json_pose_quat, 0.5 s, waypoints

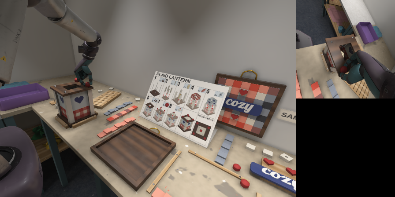R 458 338 214, 17 -20 -96, -62 74 -26, 11, tips 15 27 124, 16 64 126, 7 44 65, -10 41 57, -21 40 52. Base. Camera 152 -400 466, 67 62 -41, 69 -72 4
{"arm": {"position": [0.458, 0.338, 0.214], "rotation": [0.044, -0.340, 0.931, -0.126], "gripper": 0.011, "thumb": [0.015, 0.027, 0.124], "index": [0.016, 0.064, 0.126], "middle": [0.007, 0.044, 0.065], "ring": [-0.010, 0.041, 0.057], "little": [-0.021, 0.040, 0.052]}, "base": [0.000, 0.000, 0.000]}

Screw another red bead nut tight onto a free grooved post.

{"arm": {"position": [0.461, 0.338, 0.214], "rotation": [-0.039, 0.296, 0.946, -0.125], "gripper": 0.000, "thumb": [0.017, 0.040, 0.121], "index": [0.017, 0.051, 0.122], "middle": [0.007, 0.044, 0.066], "ring": [-0.010, 0.043, 0.058], "little": [-0.021, 0.041, 0.053]}}
